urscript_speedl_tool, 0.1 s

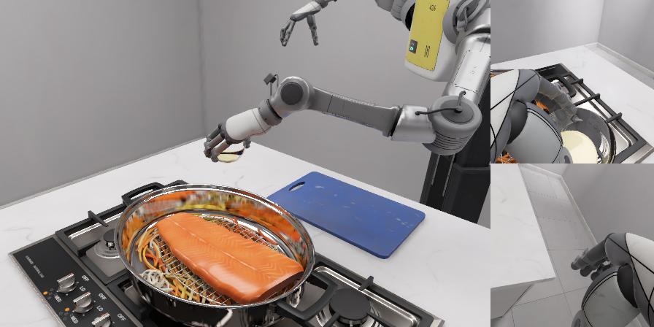R 212 204 1481, 0 100 0, -100 0 -2, 104, tips 9 -10 133, 25 112 135, 7 113 135, -11 113 131. L -48 380 883, -31 81 51, 86 0 52, 90, tips 9 10 133, 25 -96 135, 6 -96 136, -11 -90 132. Camera 578, 0 44 90, 100 -1 0

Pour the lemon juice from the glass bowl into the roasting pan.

speedl(in_tool([0.000, 0.000, 0.000, 0.00, 0.00, 0.00]), a=5) # right
rq_move(0) # right
set_thumb([0.000, 0.000, 0.000]) # right
set_index([0.000, 0.000, 0.000]) # right
set_middle([0.000, 0.000, 0.000]) # right
set_ring([0.000, 0.000, 0.000]) # right
speedl(in_tool([-0.185, -0.098, -0.122, 0.05, -0.27, -0.10]), a=5) # left
rq_move(71) # left
set_thumb([0.000, 0.000, 0.000]) # left
set_index([0.000, 0.000, 0.000]) # left
set_middle([0.000, 0.000, 0.000]) # left
set_ring([0.000, 0.000, 0.000]) # left
